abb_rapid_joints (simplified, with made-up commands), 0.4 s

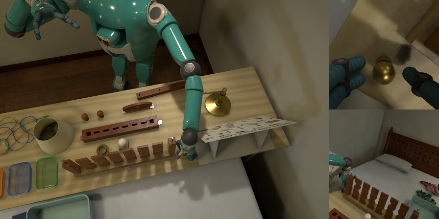R joints 73 55 -2 136 73 -67 108, 389 -53 546, 57 82 -7, 79 -53 32, 126, tips 0 -75 146, 12 74 147, -12 74 147. L joints 75 64 -75 39 -80 75 -126, 553 542 35, 1 0 -100, -43 -90 0, 44, tips 0 31 146, 12 -30 147, -12 -30 147. Torso joints 470. Base. Camera 888 537 1217, -41 -13 -90, -31 95 0
T_ROB_R: MoveAbsJ [73.1,55.0,-1.5,136.4,73.2,-66.8,108.5], v10, fine, tool0;
T_ROB_R: g_MoveTo 126.1;
T_ROB_R: Set_thumb [0.0,-74.9,145.6];
T_ROB_R: Set_index [11.5,73.6,146.7];
T_ROB_R: Set_middle [-11.5,73.6,146.7];
T_ROB_L: MoveAbsJ [74.8,64.0,-75.4,38.9,-80.0,75.1,-125.7], v10, fine, tool0;
T_ROB_L: g_MoveTo 43.7;
T_ROB_L: Set_thumb [0.0,30.9,145.6];
T_ROB_L: Set_index [11.5,-29.7,147.1];
T_ROB_L: Set_middle [-11.5,-30.0,146.9];
Set_torso [469.8];
Set_base [0.0,0.0,0.0];

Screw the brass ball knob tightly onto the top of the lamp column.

T_ROB_L: g_MoveTo 27.4;
T_ROB_L: Set_thumb [0.0,22.6,145.6];
T_ROB_L: Set_index [11.5,-19.9,147.1];
T_ROB_L: Set_middle [-11.5,-20.2,147.0];
Set_base [0.1,-0.2,0.0];
